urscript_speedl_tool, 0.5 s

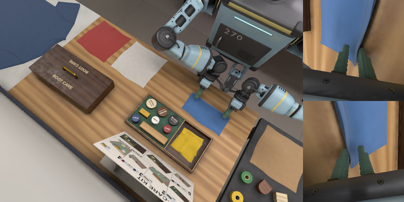R 318 946 476, -31 85 -42, -53 -52 -67, 19. L 459 946 361, -32 85 -42, 52 53 67, 19. Base. Camera 969, 5 91 42, 100 -6 0

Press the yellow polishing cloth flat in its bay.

speedl(in_tool([-0.001, -0.002, -0.050, 0.18, -0.01, -0.01]), a=5) # right
rq_move(205) # right
speedl(in_tool([-0.001, 0.003, -0.052, -0.19, 0.00, 0.00]), a=5) # left
rq_move(202) # left
set_base([0.000, 0.000, 0.000])
